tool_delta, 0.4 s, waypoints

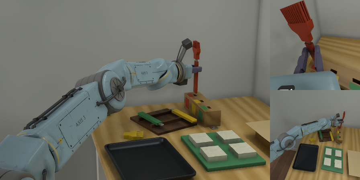R 198 382 1409, 73 11 67, 68 0 -74, 19. Camera 528, 0 31 95, 100 1 0

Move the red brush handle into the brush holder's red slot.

R482500503501500500482
